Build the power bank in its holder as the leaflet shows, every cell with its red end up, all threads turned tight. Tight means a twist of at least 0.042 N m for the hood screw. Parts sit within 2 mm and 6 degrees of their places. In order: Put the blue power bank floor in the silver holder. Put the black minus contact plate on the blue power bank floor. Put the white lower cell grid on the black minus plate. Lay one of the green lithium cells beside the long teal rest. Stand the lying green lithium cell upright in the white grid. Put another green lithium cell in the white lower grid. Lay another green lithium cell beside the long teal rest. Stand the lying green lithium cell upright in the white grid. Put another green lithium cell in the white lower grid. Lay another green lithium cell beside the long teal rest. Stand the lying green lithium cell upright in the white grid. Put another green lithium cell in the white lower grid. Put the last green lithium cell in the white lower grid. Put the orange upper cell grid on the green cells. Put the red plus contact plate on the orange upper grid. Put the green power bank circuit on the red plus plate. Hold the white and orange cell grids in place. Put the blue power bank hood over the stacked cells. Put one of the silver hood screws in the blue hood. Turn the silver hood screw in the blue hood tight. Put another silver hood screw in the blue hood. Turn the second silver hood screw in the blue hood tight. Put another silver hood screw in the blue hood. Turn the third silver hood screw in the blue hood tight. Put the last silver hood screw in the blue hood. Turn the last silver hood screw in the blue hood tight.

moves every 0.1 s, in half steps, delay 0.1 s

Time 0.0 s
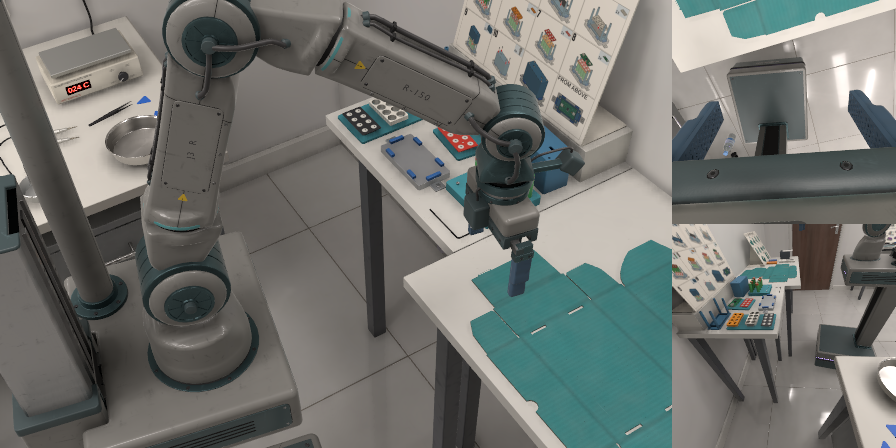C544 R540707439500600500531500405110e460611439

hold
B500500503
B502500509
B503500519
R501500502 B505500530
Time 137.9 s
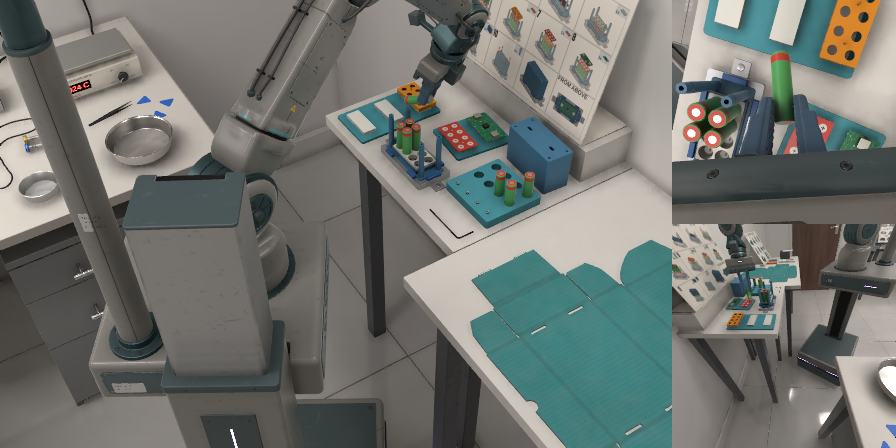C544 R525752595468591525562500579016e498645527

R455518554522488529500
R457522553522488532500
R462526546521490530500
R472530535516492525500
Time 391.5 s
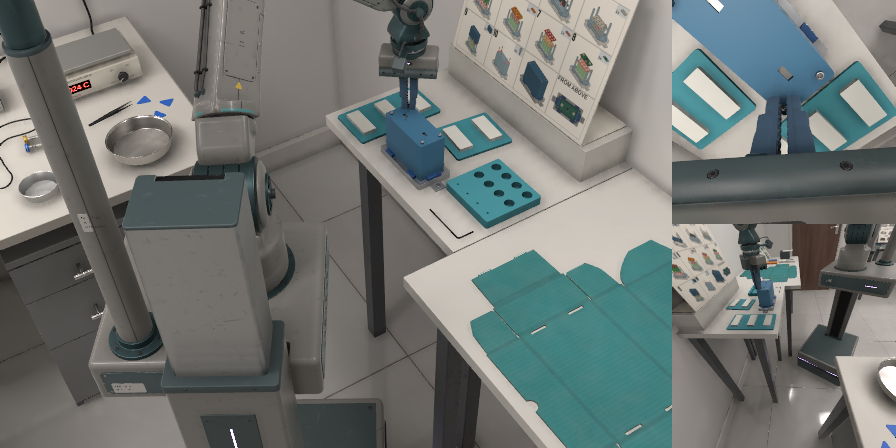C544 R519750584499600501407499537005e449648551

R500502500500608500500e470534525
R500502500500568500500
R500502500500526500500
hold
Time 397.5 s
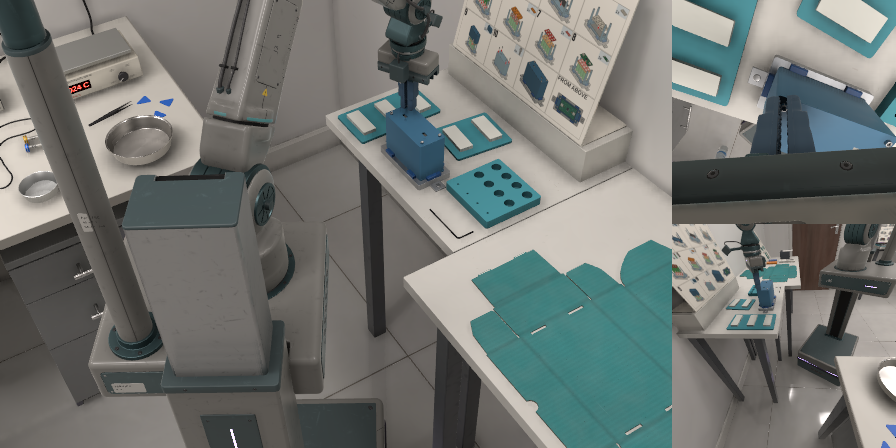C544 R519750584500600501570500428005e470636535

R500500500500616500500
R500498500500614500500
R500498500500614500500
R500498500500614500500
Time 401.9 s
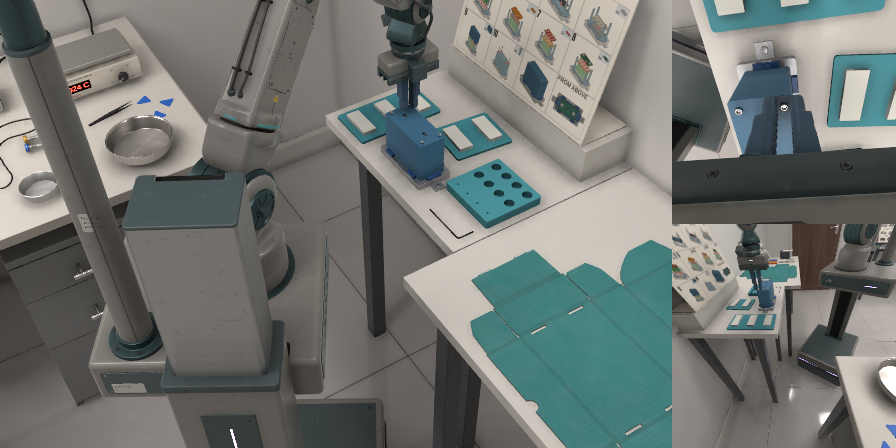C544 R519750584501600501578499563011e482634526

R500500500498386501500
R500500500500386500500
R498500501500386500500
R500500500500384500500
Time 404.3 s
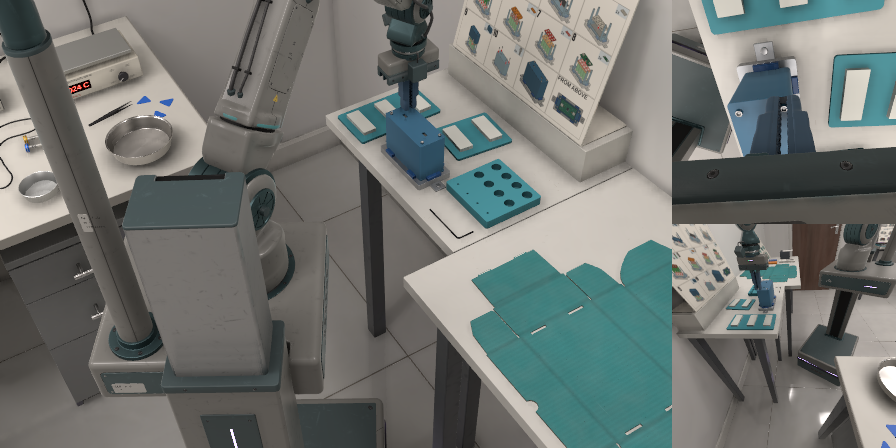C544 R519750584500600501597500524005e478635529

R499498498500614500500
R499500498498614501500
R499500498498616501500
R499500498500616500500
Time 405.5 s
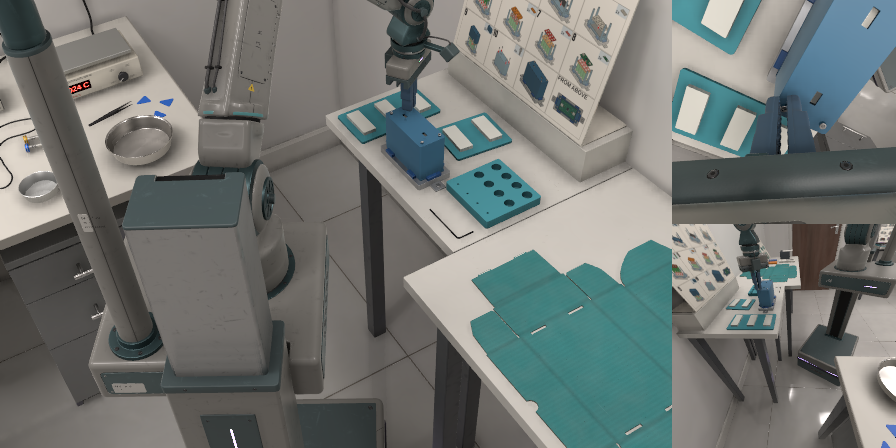C544 R519750584500600501436500423005e459641543

R500498500500616500500
R500498500500616500500
R500498500500614500500
R501498502500614500500
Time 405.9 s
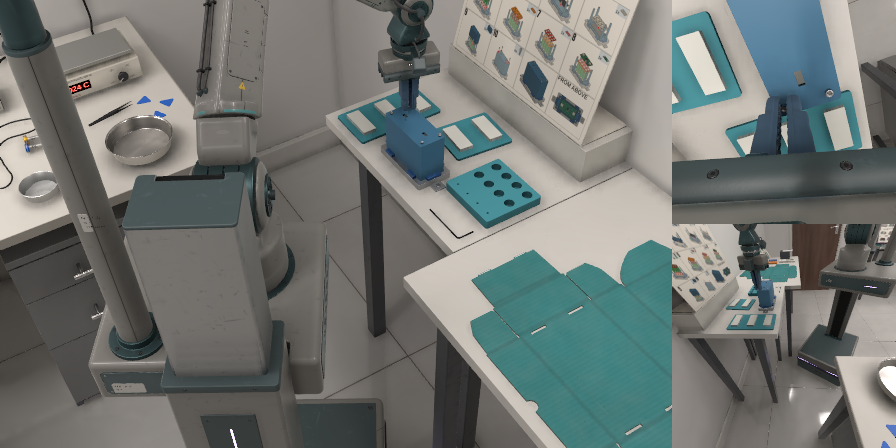C544 R519750584499600501400499496005e452646549

R501500502500614500500
R501500502500616500500
R500498500500608500500
R500498500501568497500
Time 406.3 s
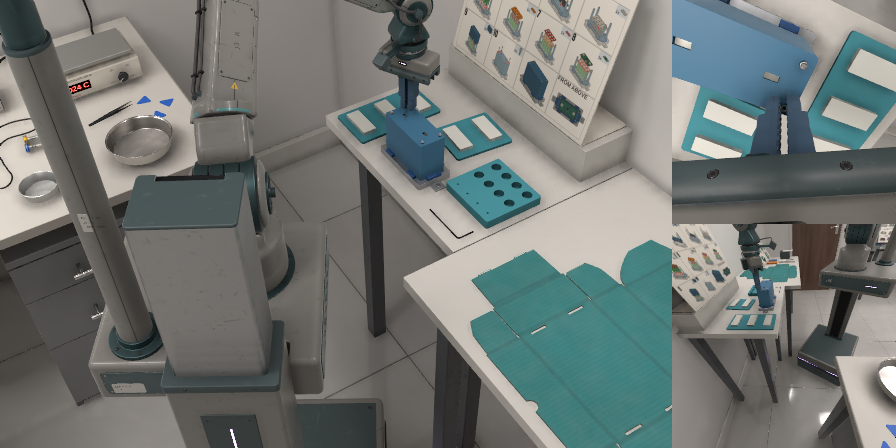C544 R519750584499600501430499571005e446652554

R500498500501526497500
hold
hold
R503498501500454500510
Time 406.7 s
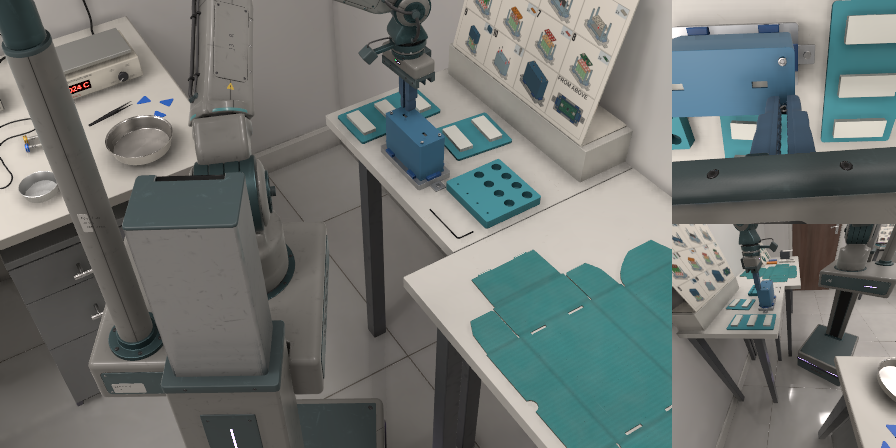C544 R519750584500600501446499584005e445653554

R503498501500406500506e519478484
R499500498500386500500
R497502499500384500500
R499500498500384500500
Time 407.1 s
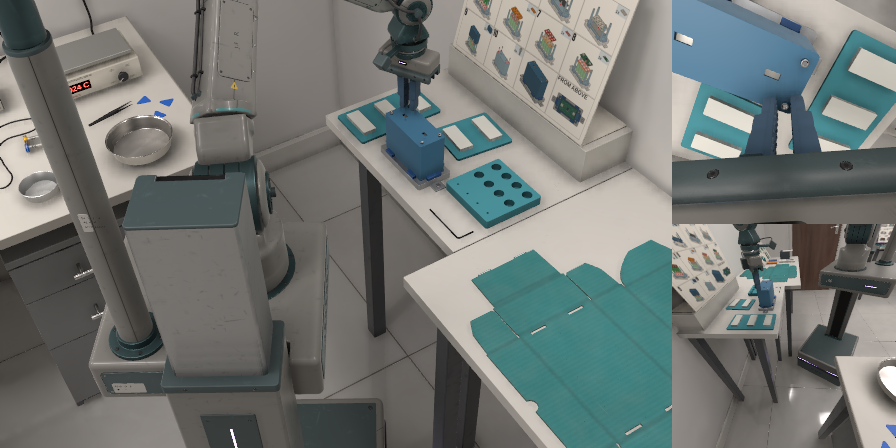C544 R519750584500600501407499536011e450648550

R502500499500384500500
R500500500500386500500
R498500501500386500500
R500498500500386500500
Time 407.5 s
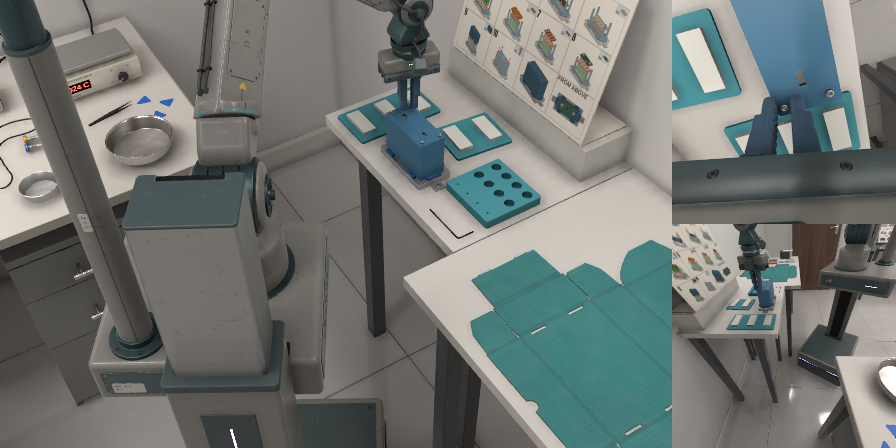C544 R519750584500600501411500455011e457642545

R500500500500384500500
R500500500500384500500
R500500500500386500500
R500500500500386500500
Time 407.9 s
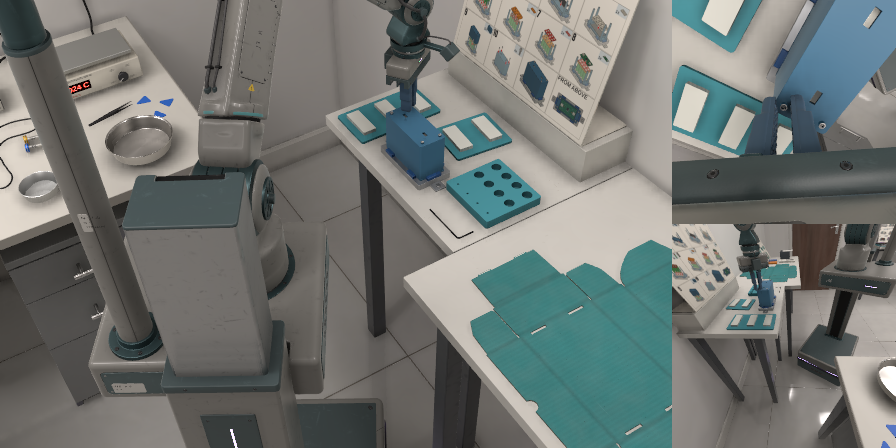C544 R519750584499600501474500403011e464638540

R500498500500384500500
R500500500500384500500e524490480
R500500500500386500500
R500500500500386500500
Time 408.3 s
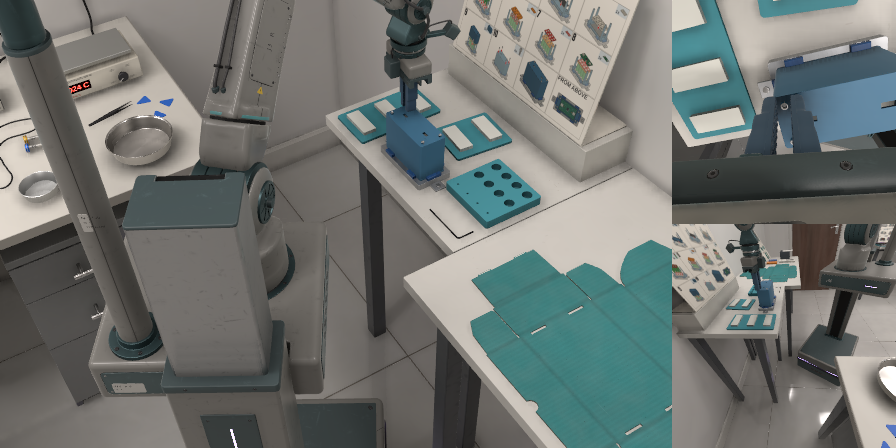C544 R519750584499600500555501416011e469636535

R502498499500386500500
R499500498500386500500
R500500500500386500500
R500500500500384500500
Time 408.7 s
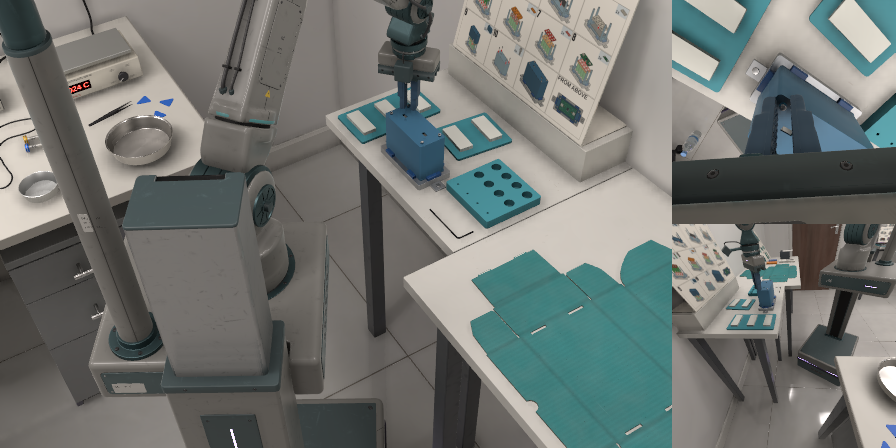C544 R519750584499600500599501484011e476635531

R500498500500384500500
R500500500500386500500
R500500500502386499500
R500500500502386499500
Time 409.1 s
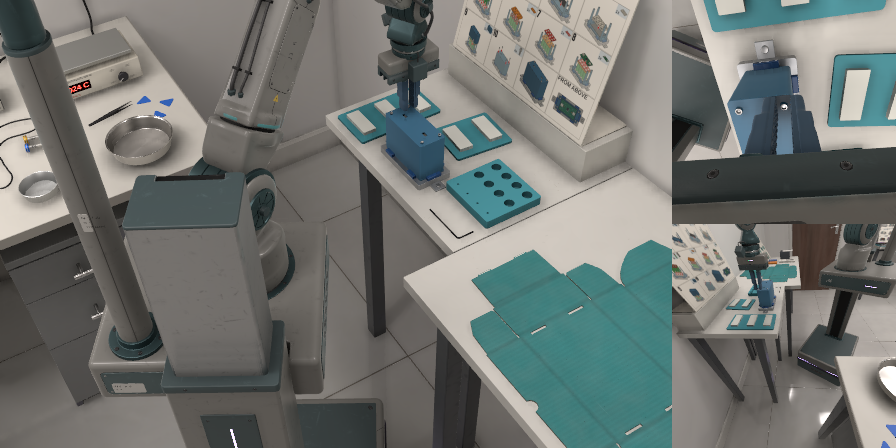C544 R519750584500600500578500563011e483635526

R500500500499386498500
R499500498499384498500
R500500500500384500500
R500500500500386500500
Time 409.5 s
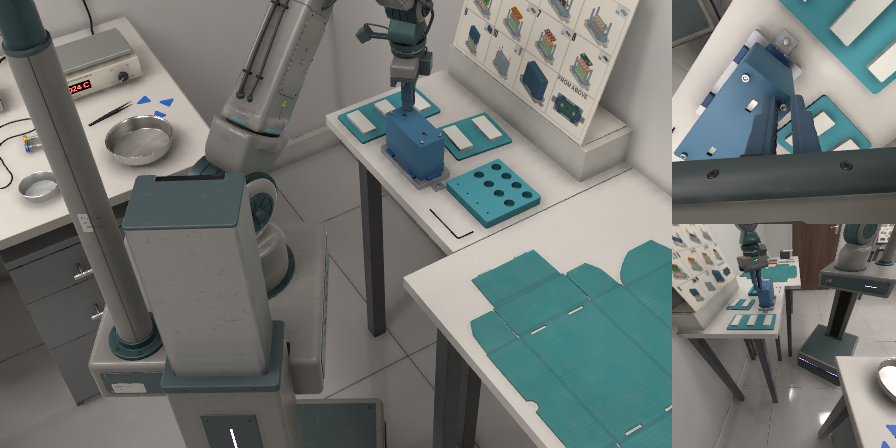C544 R519750584500600501505499600011e489635521

R500500500500386500500
R498500501500386500500
R499500498500394500500
R500500500500432500500
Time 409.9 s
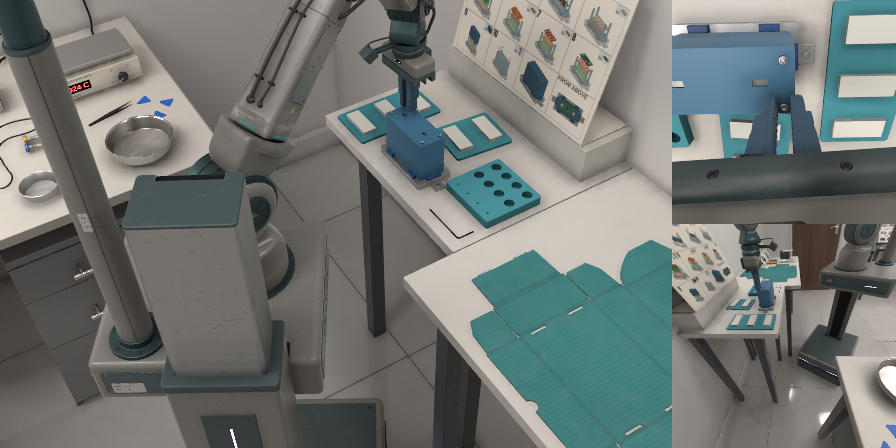C544 R519750584500600501430499572011e496637517

R500500500500474500500
R498500501500496500500
hold
R500500500500500500496
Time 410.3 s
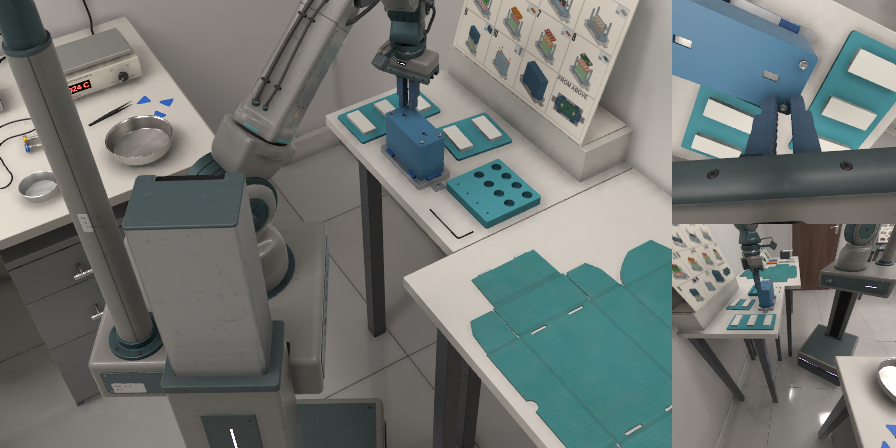C544 R519750584500600501417499556011e497637516

hold
R500500500500500500497
R500500500500500500497
hold
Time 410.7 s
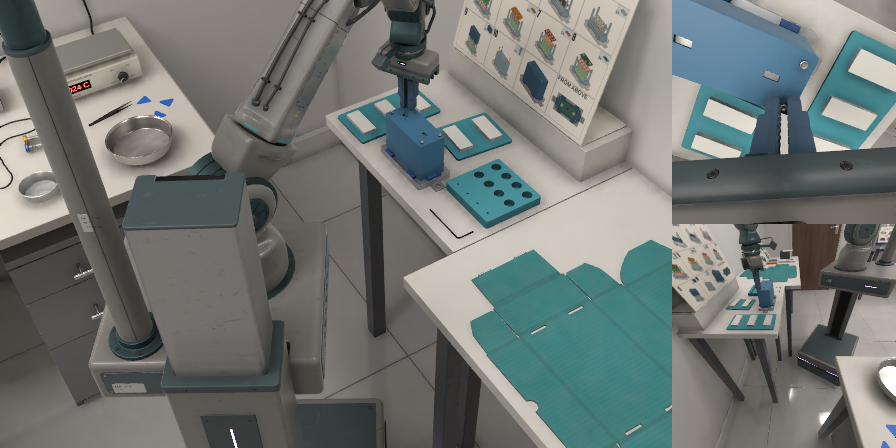C544 R519750584500600501417499555005e497637516

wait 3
R500500500500548500500
R500500500500594500500
R500500500500614500500
R500500500500614500500e464490526
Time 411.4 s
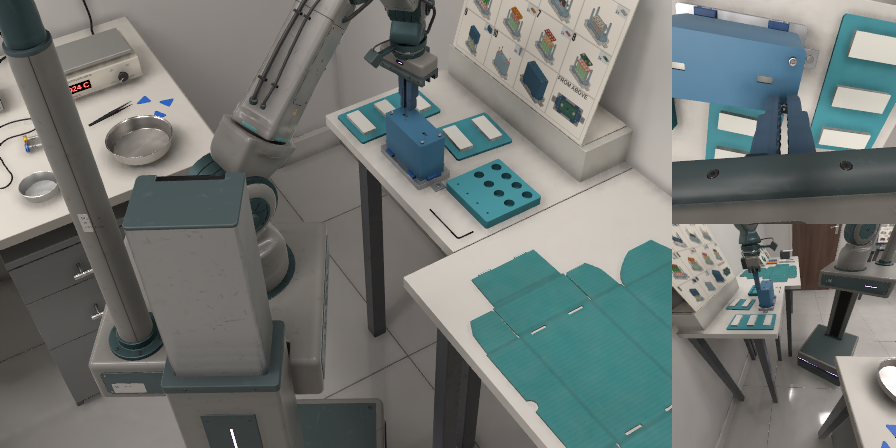C544 R519750584500600501448499585005e493636519

R500500500501614502500
R500500500500614500500
R500500500500616500500
R500500500500616500500
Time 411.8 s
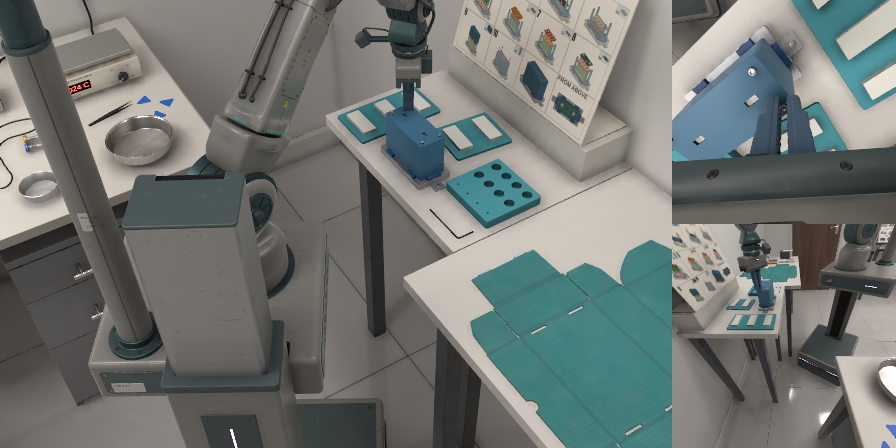C544 R519750584500600501528499596005e486634524

R500500500500614500500
R500500500501614502500
R500500500501614502500
R500500500500610500500
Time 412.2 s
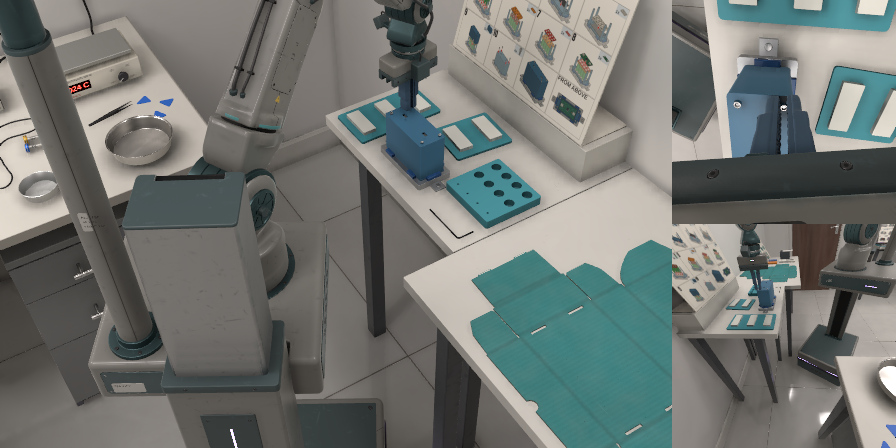C544 R519750584500600501590500543005e479634528

R500500500500584500500
R500500500500556500500
R500500500500540500500
R500500500500538500500
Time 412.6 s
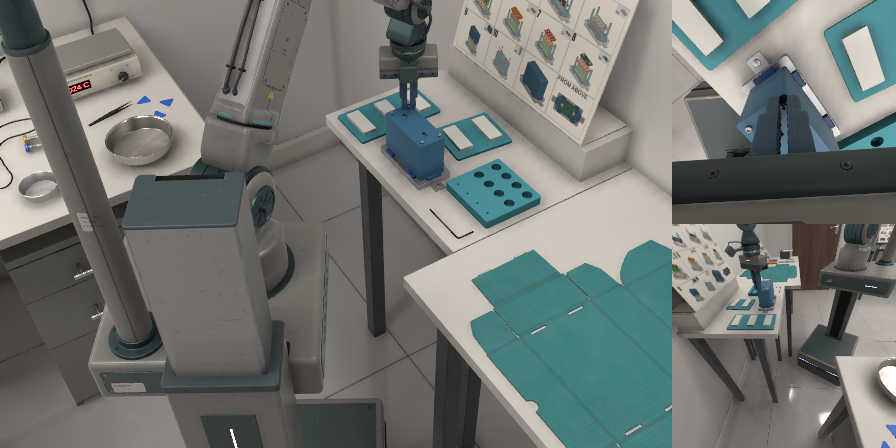C544 R519750584500600501599500489005e476635531

R500500500500538500500
R500500500501542502500
R499500498501568502500
R499500498500596500500
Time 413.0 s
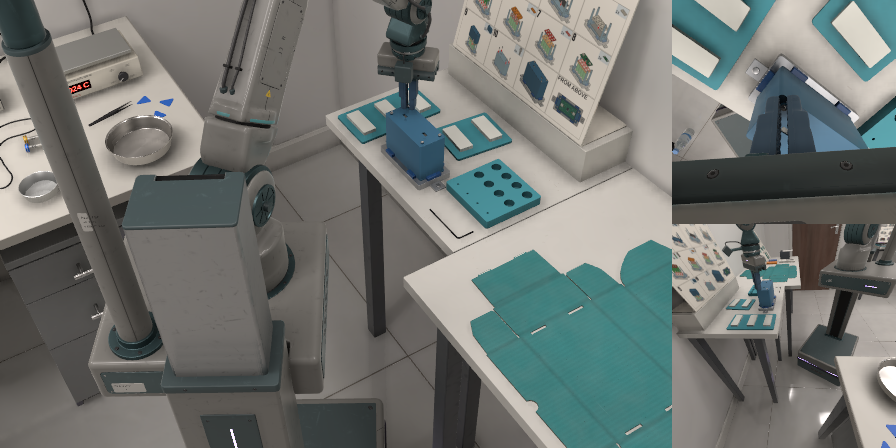C544 R519750584500600501591501459005e473635532

R500500500500612500500
R500500500500610500500
R500500500501584502500
R500500500501556502500e480508514
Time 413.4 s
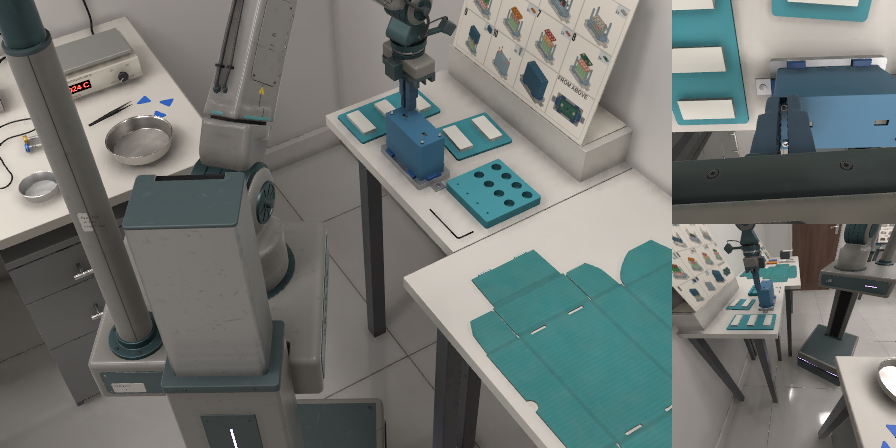C544 R519750584500600501537501407005e467636537

R500500500500540500500
R500500500500538500500
R500500500500538500500
R500500500500542500500
